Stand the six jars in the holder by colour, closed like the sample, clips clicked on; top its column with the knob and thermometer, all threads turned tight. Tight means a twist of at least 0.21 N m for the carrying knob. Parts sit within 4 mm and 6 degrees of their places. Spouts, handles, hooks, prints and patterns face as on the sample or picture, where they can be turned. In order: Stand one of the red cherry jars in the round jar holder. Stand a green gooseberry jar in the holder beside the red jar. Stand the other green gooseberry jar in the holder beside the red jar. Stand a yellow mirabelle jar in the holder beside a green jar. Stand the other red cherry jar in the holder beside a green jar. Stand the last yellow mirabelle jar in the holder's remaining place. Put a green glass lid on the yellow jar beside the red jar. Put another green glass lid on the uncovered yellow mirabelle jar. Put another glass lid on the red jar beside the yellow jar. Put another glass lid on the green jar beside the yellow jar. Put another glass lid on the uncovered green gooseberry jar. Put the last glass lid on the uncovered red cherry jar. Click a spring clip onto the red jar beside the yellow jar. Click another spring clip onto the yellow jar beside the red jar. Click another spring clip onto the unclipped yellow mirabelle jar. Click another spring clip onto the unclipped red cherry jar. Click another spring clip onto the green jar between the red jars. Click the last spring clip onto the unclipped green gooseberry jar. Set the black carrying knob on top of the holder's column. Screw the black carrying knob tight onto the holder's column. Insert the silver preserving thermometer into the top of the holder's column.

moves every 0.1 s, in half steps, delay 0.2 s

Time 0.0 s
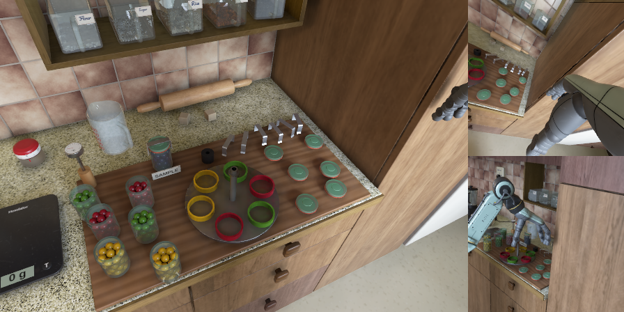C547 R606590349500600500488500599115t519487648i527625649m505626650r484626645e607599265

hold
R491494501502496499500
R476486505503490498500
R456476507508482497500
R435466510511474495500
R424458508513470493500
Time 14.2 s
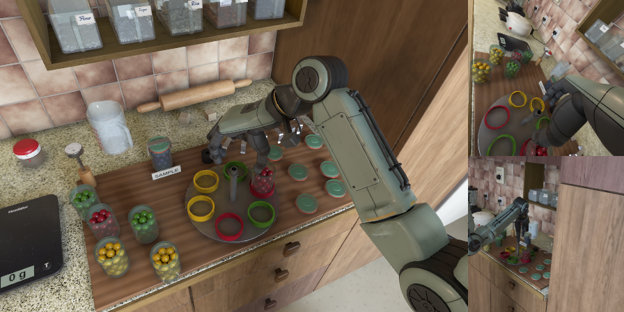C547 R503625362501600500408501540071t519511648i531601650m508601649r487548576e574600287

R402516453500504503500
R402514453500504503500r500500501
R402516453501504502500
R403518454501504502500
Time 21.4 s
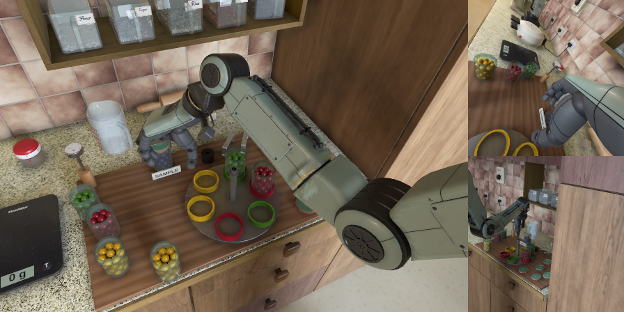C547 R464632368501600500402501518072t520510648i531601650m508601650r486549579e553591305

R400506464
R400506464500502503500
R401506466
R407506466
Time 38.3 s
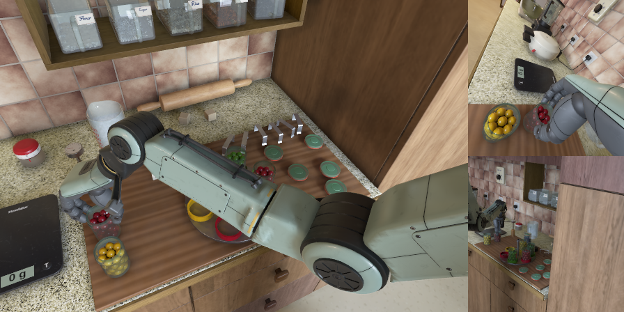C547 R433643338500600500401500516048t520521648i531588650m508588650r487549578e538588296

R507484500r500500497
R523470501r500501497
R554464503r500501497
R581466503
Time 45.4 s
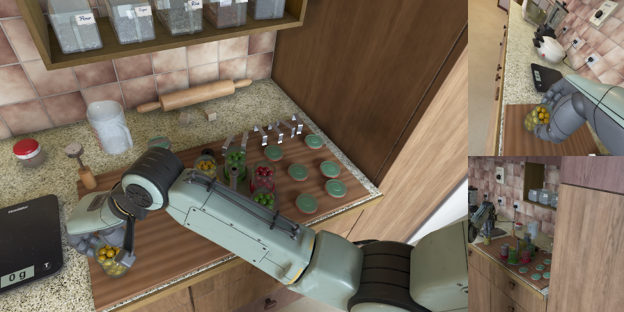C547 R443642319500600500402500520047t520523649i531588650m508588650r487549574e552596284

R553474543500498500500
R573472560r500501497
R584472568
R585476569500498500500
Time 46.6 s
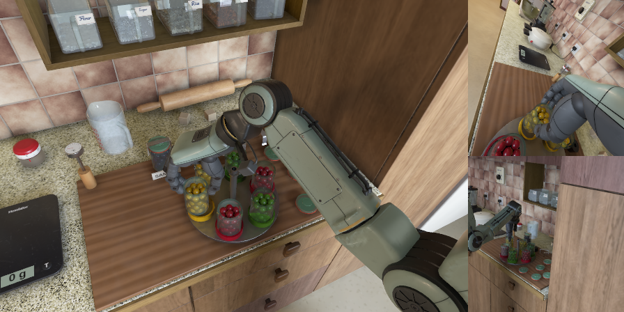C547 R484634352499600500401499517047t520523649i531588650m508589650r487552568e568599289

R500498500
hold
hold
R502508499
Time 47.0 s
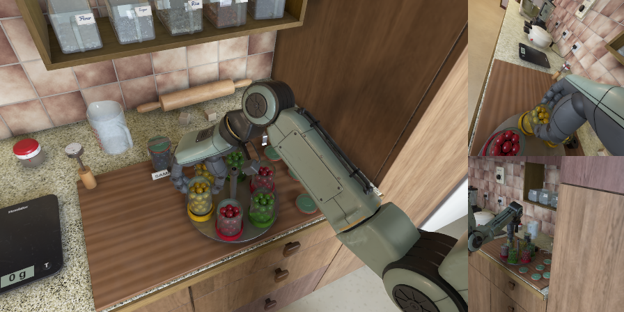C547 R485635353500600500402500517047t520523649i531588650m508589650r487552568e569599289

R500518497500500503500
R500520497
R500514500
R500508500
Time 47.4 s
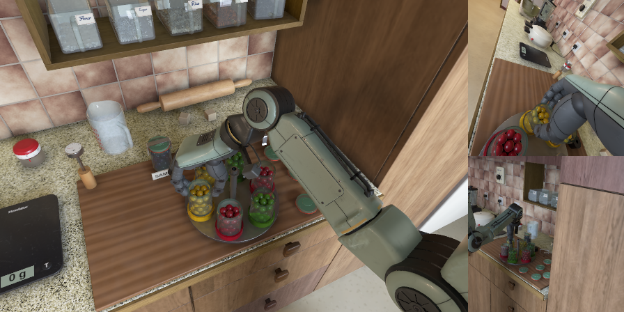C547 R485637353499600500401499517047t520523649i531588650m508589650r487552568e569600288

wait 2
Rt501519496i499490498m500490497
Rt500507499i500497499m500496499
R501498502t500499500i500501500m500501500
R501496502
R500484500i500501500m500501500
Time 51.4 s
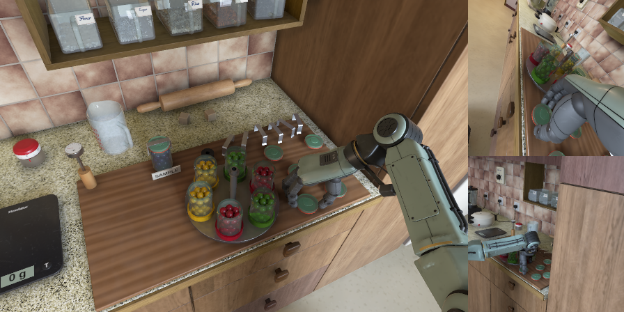C547 R551656360500600500401500516049t519522649i531589650m508590650r487549578e584602274

R500480500r500500497
R499458498r500501497
R493428497
R485408493r500501497
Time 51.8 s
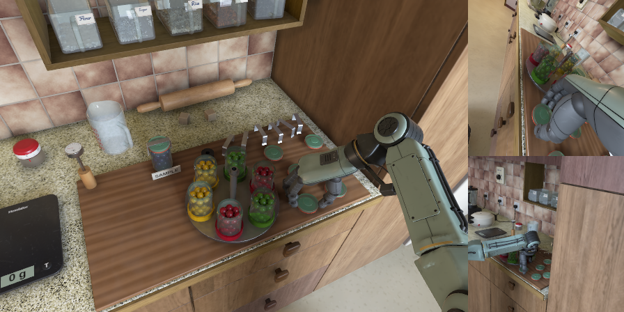C547 R551655360500600500401500517048t519522649i530589650m508589650r487549573e584602274

R468406486
R446418477r500501497
R425444468
R410472461
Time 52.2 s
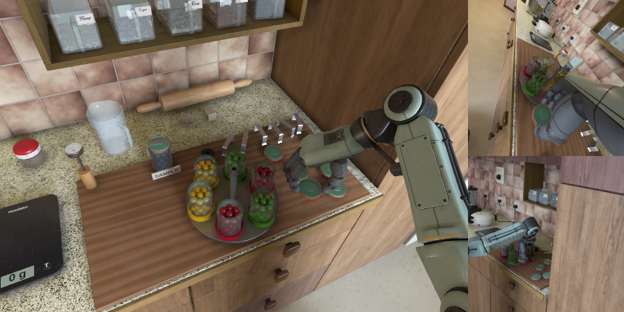C547 R547637358500600501401500517048t519522649i531589651m508589650r487550570e584602275

R401490463
R397496471
R394500483
R392502494
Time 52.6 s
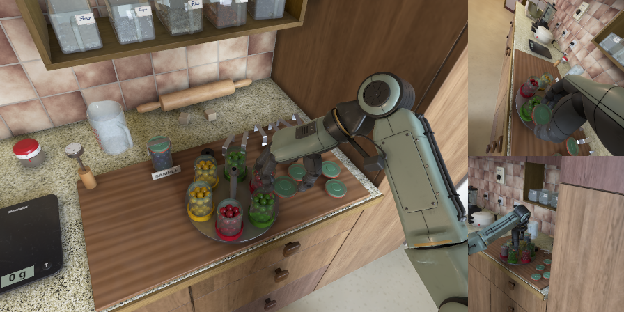C547 R529629350501600500401501517048t519522649i531589651m508589650r487551568e583602274

R393502506
R394502517
R400504523
R412508522
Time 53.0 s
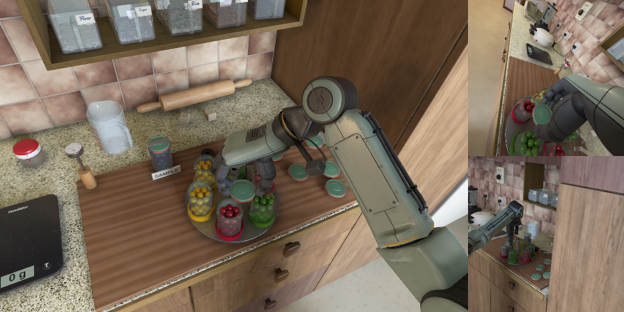C547 R505629349501600500401501517048t519522649i531589651m508589650r487551568e578602280

R437514516
R465518510
R486512505501502502500
R496504501
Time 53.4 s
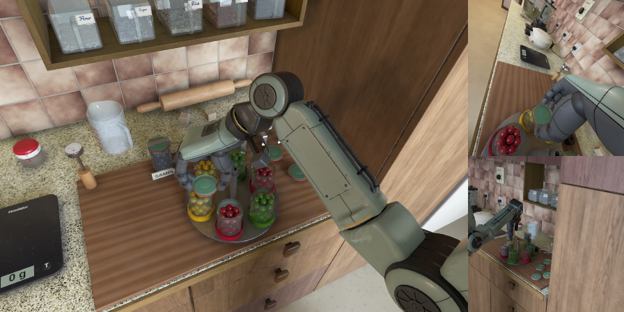C547 R487631352501600500401501516048t519522649i531589651m508589650r487551568e569599289

R500502500
hold
hold
hold
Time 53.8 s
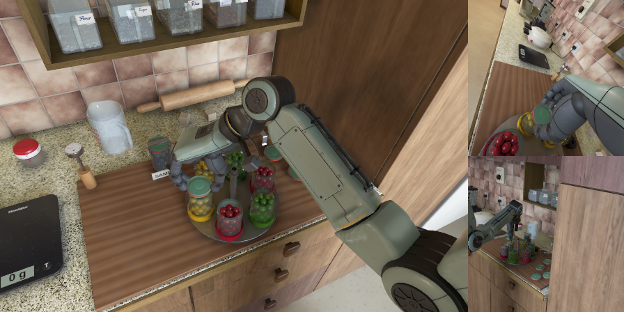C547 R485632353500600500401500517048t519522649i531589651m508589650r487551568e568599289

R501504502501500502500
R503510500
R503514500500500503500
R500514500t502514498r500501499
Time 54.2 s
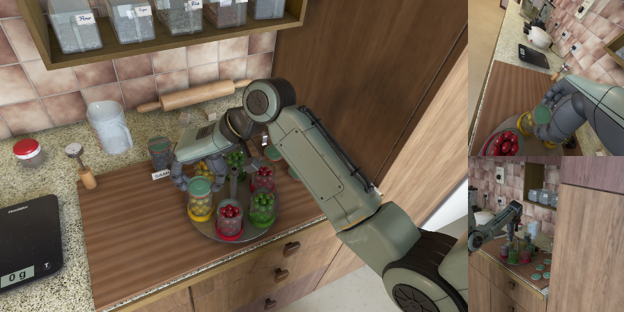C547 R485633353499600501402499517048t519522649i531589651m508589650r487551568e568599289

hold
hold
hold
Rt501507499i500496499m500497499
Rt499500500i500499500m500499500
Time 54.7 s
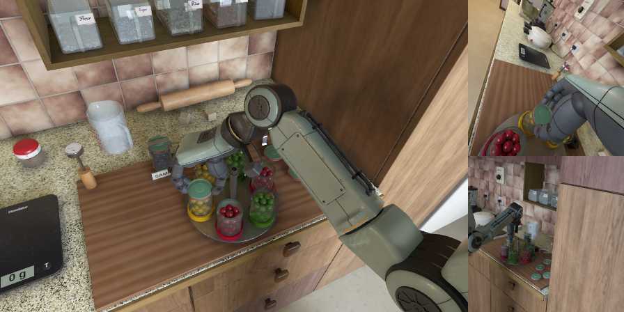C547 R485635353498600500402498517048t520522649i531589651m508589650r487552567e569600288

R500500500t500499500i500501500m500501500
R500496500
R500484500t501500500i500501500m500501500
R501468502t500499500i500501500m500502500
R509446509t500495500i500505500m500505500r500500501
R518434519t500493500i500509500m500508500r500498506
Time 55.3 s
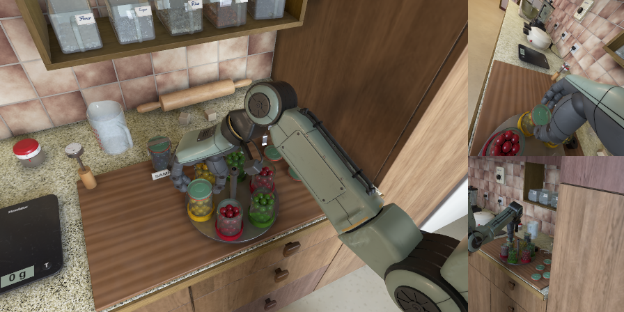C547 R485633353498600500402498517051t520520649i531590651m508590650r487552567e569600289

R538448539t500491500i500510500m500509500
R555472559499498498500t500495500r500499506
R565498569r500499506
R569518571r500499506
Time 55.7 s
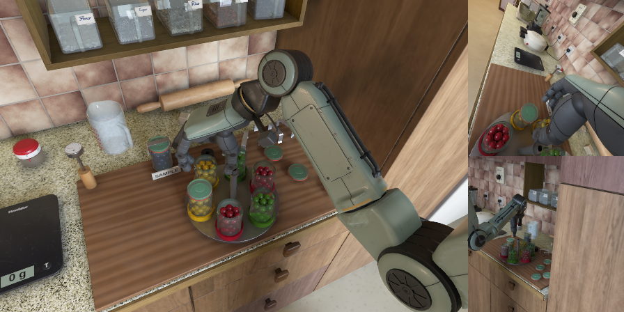C547 R491621359498600501401498517069t520512649i531600651m508599650r487550573e568598293

R568526570i500500499r500499504
R566528568500500497500
R566530568
R566530568
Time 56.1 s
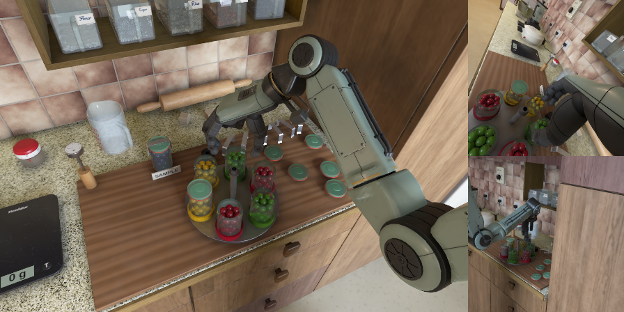C547 R506625375498600500401499516071t519511649i531601650m508601650r487549579e570597300

R566530568
R566532568
R562540566
R558548559
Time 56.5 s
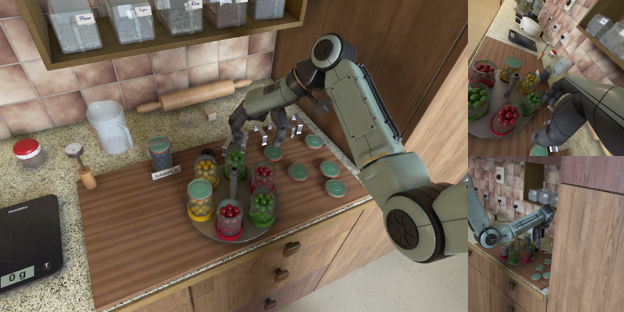C547 R521632390499600500401499516071t520511649i531602650m508601650r487548579e573594308

R547556548
R535560534
R517550517
R505534506502500499500
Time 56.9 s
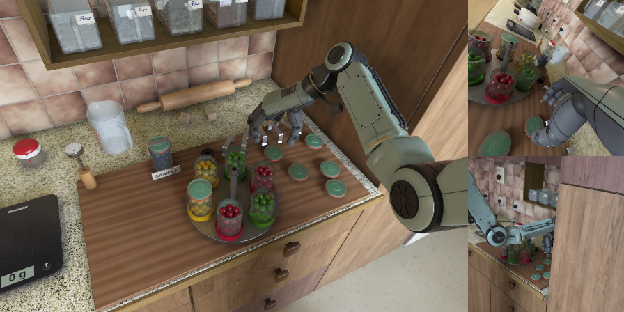C547 R532643402499600499401499516071t520511649i531602650m508601650r487548579e577591317

R500518500
R499506498
R500502500
hold
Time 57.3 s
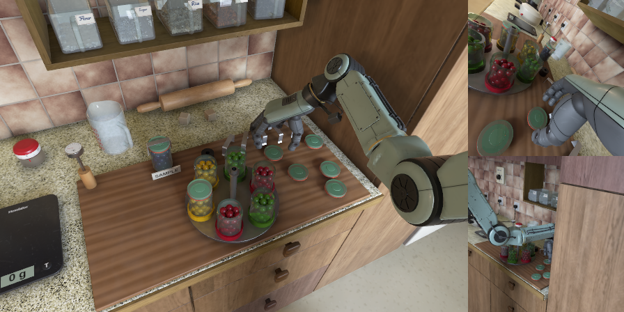C547 R534650403500600500401500516071t520511649i531602650m508601650r487548579e577590319

R500500500
hold
R499502498t500502500i500498501m500498500
R500516500t500505500i500494501m500494500
R500528500t500508500i500491500m500491500
R500528500t500510500i500489500m500490500
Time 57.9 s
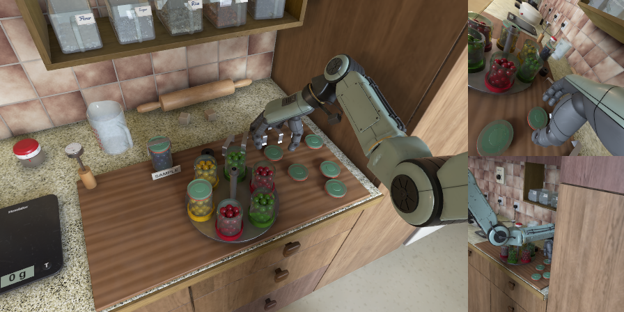C547 R534650403500600500401500516071t520511649i531601650m508601650r487548579e577590319

R500522500t500511500i500489500m500490500
R500512500t500510500i500493500m500494500
Rt500499499i500498499m500499499
Rt500504499i499497499m500498499r500500499
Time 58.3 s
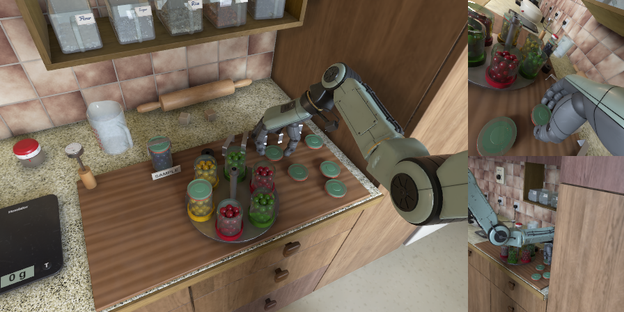C547 R534656404500600500401500516049t520521649i531589650m508589650r487548579e577590319

Rt501509498i499494499m500495498r500500496
Rt501513498i499493499m500494498
Rr500500496
Ri499493499m500494499r500500497
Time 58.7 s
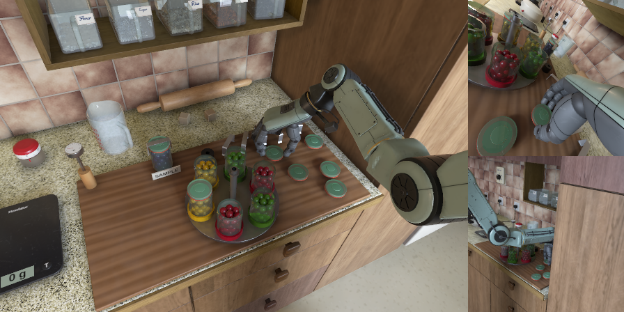C547 R534656403500600500401500516048t519521648i531588650m508588650r487549578e577590319

R500498500r500500497
R500484500r500501497
R496462498
R487436492r500501497
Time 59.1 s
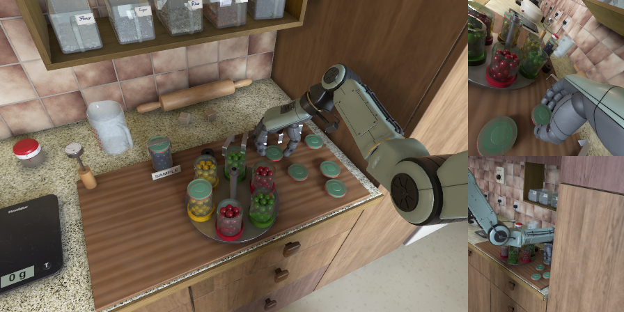C547 R534656403500600500401500516047t519522648i531588650m508588650r487549573e577590319

R475418483
R457418472r500501497
R441430463
R426450455
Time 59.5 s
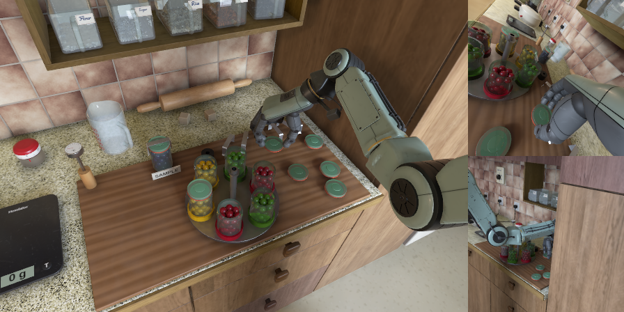C547 R531643402500600500401499516047t519522648i531588650m508587650r487550569e576591317

R419464450
R415474448
R415480448
R417486447
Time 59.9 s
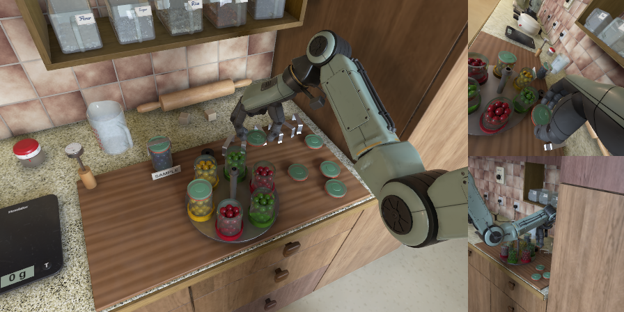C547 R516631392500600500401500516047t519522648i531588650m508587650r487551568e571593312

R417488447
R421498449
R431510456
R456520473
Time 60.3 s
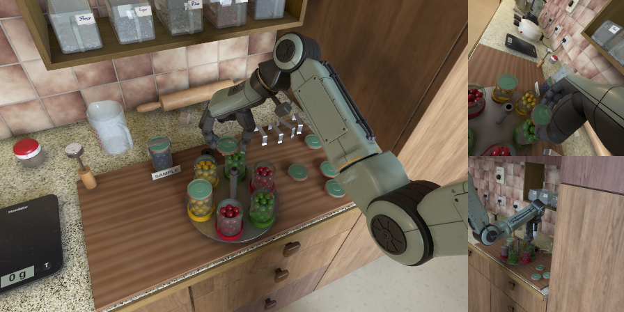C547 R497628381500600500401500516047t519522648i531588650m508587650r487551568e565594307

R481522487
R495516496
R500508500
hold
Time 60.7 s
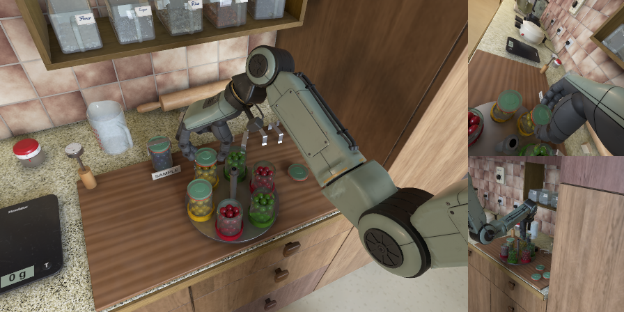C547 R487631374500600500401500516047t519522648i531588650m508587650r487551568e563594304

hold
hold
R500506500
R501512502
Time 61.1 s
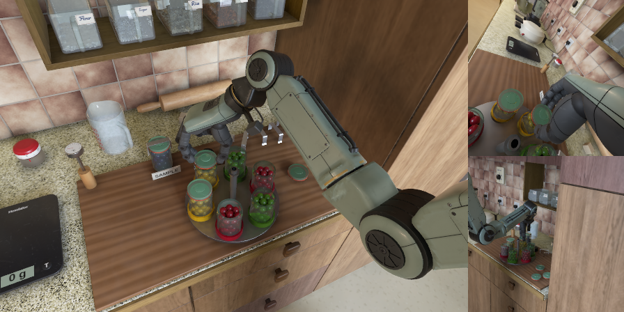C547 R487632374500600500401500516047t519522648i531588650m508587650r487551568e563594304

R500512503500500503500
R498510501
R499508498500500500500
hold
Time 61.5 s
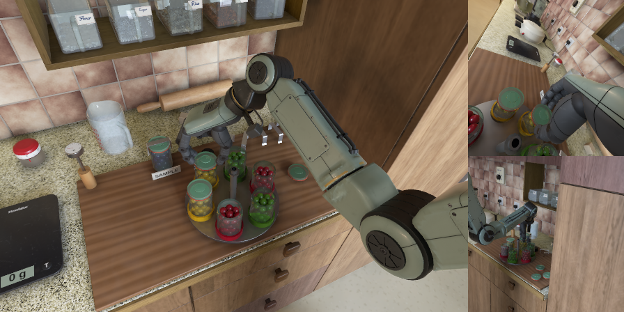C547 R487634374499600500401499516047t519522648i531588650m508587650r487551568e563595303

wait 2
Rt501510499i500495499m499495499r500501500
R501500502t500503500i500498500m500498500
Rt500499500i500501500m500501500r500499500
R500496500r500499500
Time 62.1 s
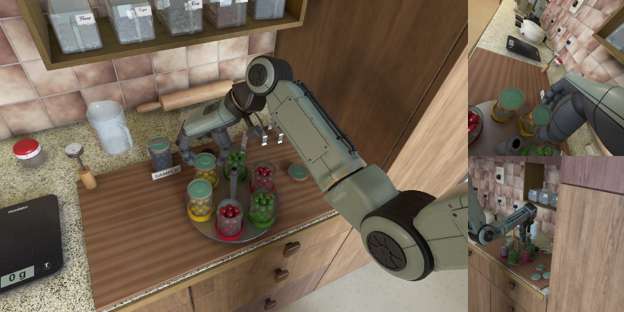C547 R486635374499600500401499516047t519522648i531588650m508588650r487551567e563595303

R500484500i500501500m500501500
R506472501t500499500i500501500m500501500
R531472505500498500500t500497500i500503500m500503500
R561478510t500493500i500508500m500508500r500499503
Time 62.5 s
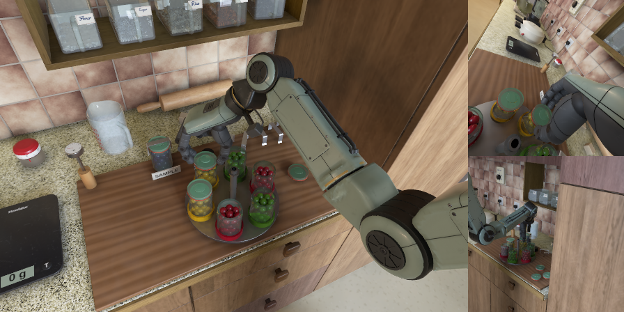C547 R487633374499600500401499516050t519520648i531589650m508589650r487550568e563595303

R585490515t500491500i500510500m500510500r500499506
R595498518499498498500i500508500m500508500r500498509
R597504518499496498500t500497500r500499507
R596504520m500502500r500500505
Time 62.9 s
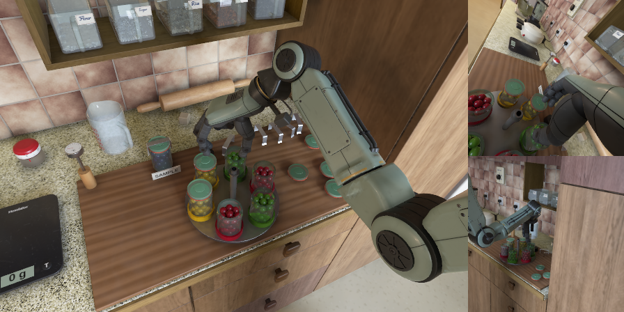C547 R501629377499600500401499515067t519512648i531599650m508598650r487549572e567596303

R597506518500498497500r500500503
R597506518500498497500
R597510518499496498500
R595518518
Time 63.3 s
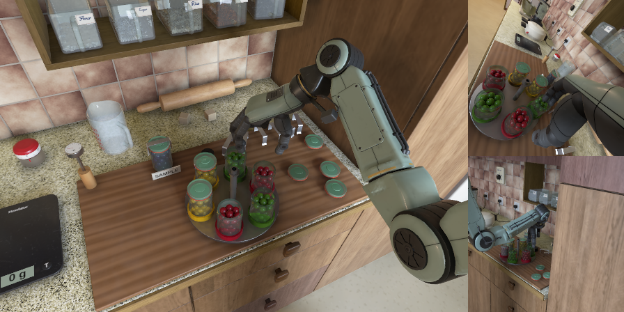C547 R522630381499600501401499513071t519511648i531601650m508601650r487548579e575597302

R589534517500498497500
R578550515500498497500
R554564510
R534568505500498497500
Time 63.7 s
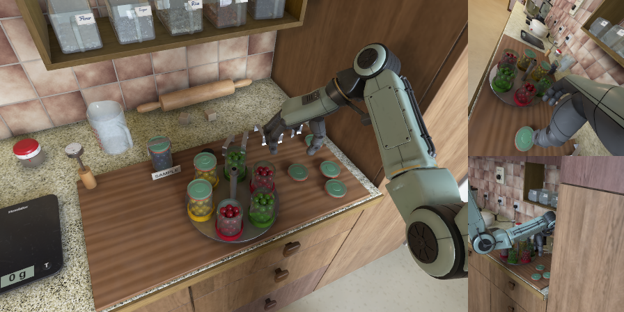C547 R542636384499600500401499511071t519511648i531601650m508601650r487548579e581597303

R517556503
R506536501
R500518500
hold
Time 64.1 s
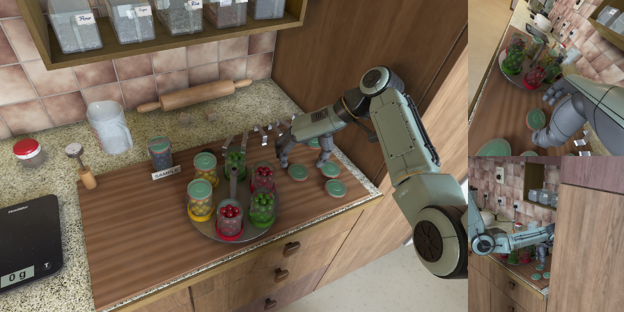C547 R549648386500600500400500510071t519511648i531601650m508601650r487548579e583597302

hold
R499500498
hold
hold
R499516498t500503500i500499500m500498500
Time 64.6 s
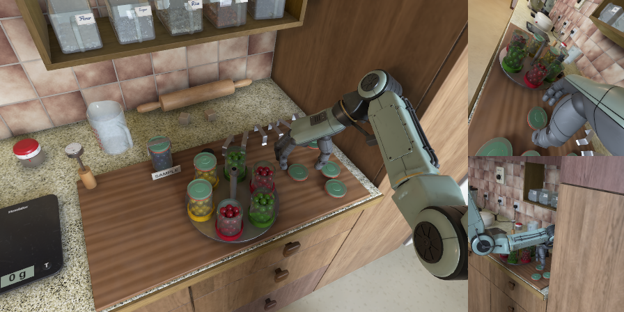C547 R549650386500600500400500510071t519511648i531601650m508601650r487548579e583597302

R499530498t500506500i500495500m500495500
R499530498t500509500i500492500m500491500
R500522500t500510500i500490500m500490500
R500512500t500511500i500489500m500489500
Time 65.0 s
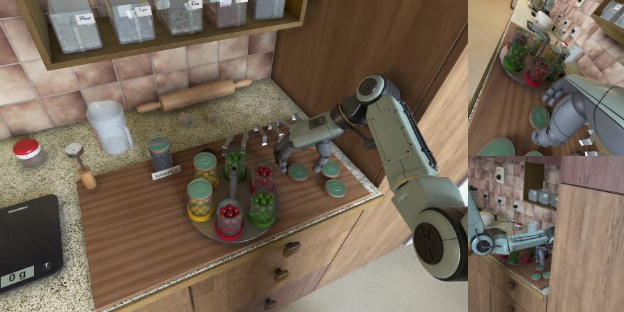C547 R549653385500600500400500510067t519513648i531599650m508599650r487548579e583597302

Rt500510500i500489500m500493500
Rt500498500i499499500m500499500
Rt501504499i499498499m500498498r500500499
Rt501510498i499496498m500495498r500500497
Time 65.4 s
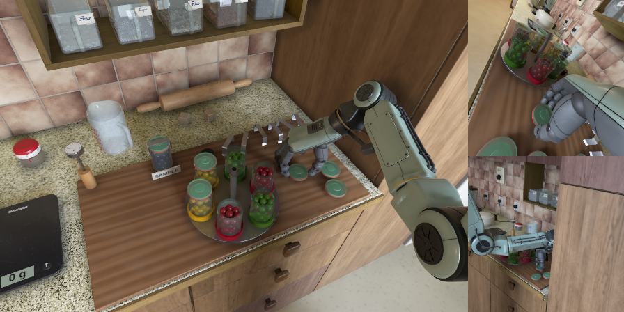C547 R549656385500600500400500510048t519522649i532588651m508589651r487548579e583597302

Rt501513498i499494499m500494498r500500496
Rr500500496
R500496500t501513498i499493499m499493498r500500497
R499480498r500500497
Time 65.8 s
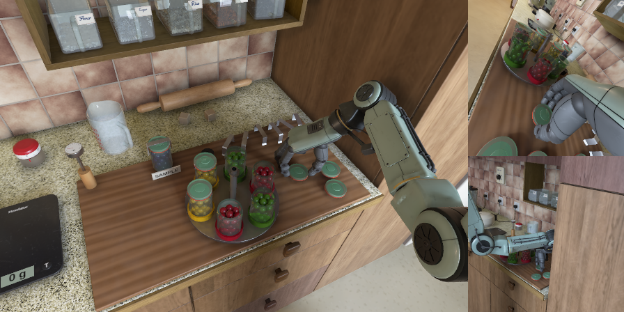C547 R549656385500600500400500510048t519522648i531588650m508589650r487548577e583598301

R498460497500498500500m500493499r500501497
R495436489
R489416478498496501500r500501497
R477418458498494501500
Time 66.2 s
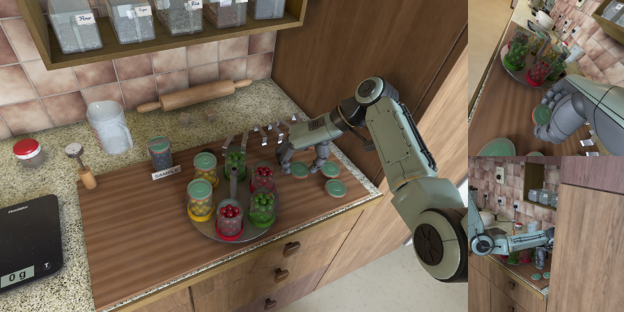C547 R548652385500600501400500509047t519522648i531588650m508588650r487549572e583598301

R467432437499492498500r500501497
R458454422499492498500
R451470415498494501500
R442482416498494501500r500502499
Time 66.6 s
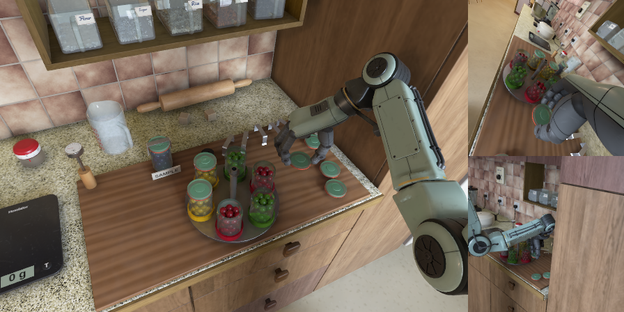C547 R544635376500600501400500505047t519522648i531588650m508588650r487550569e582599297

R435484421498494501500
R427484430498494501500
R419486440498492501500
R412488447498492501500
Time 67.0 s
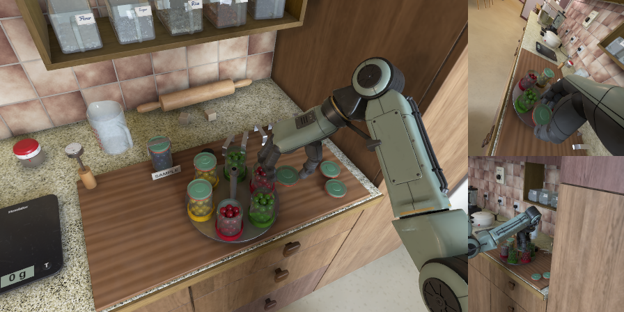C547 R532630358501600501400501501047t519522648i531588650m508588650r487552567e581601284

R410490454498494501500
R413500462500494503500
R425514468500494503500
R452524478
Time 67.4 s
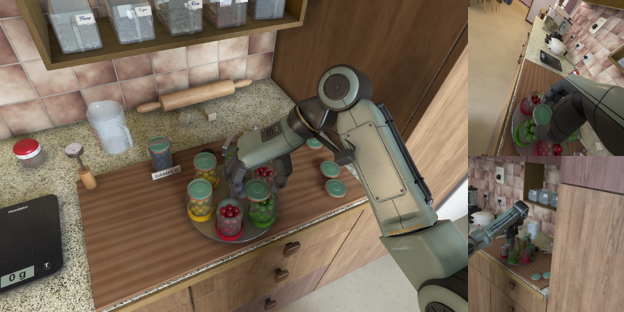C547 R513627346501600500400501496047t519522648i531588650m508588650r487552567e579602281

R479526491
R494518499
R498508501
hold
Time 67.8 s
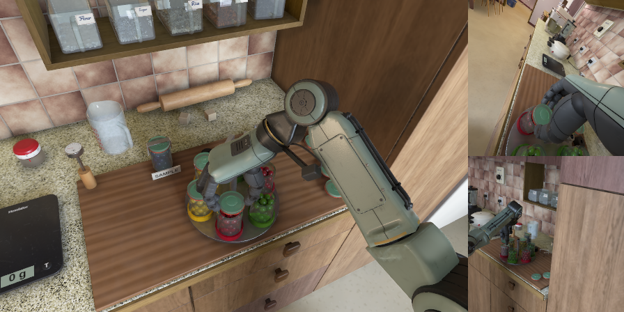C547 R502631341501600500400501493047t519522648i531588650m508588650r487552567e577602281

R500500500500498500500
hold
hold
R499506498
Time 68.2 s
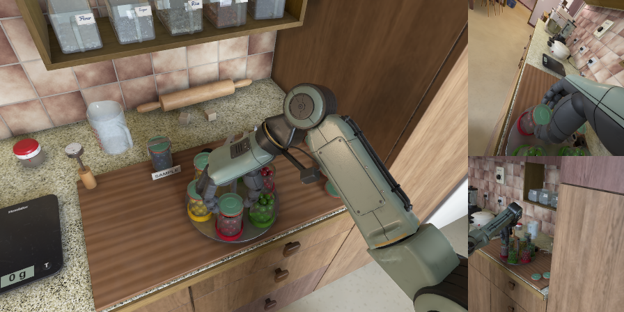C547 R502632341500600500400500492047t519522648i531588650m508588650r487552567e577602281

R499512498503500500500t500513498i500494499
R500514497
R500514497
hold
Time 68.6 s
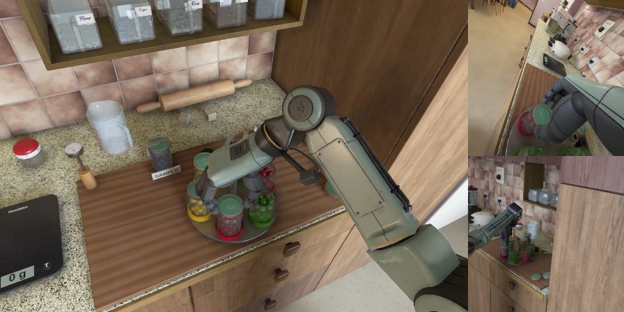C547 R502634341500600501400500492047t519522648i531588650m508588650r487552567e577602280

hold
hold
Rt500510499i499495500m500495499
Rt500503500i500498500m500498500
R500498500t500499500i500501500m500501500
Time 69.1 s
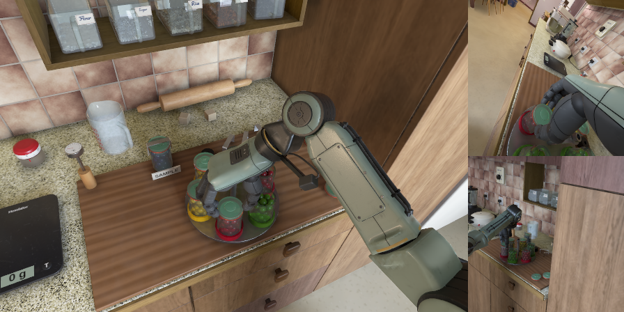C547 R502635341500600501400500492047t519522648i531588650m508588650r487552567e578602279

R500496500
R498484501i500501500m500501500
R502470503500502500500t500499500i500501500m500501500
R525464511500508500500t500497500i500504500m500503500r500500501
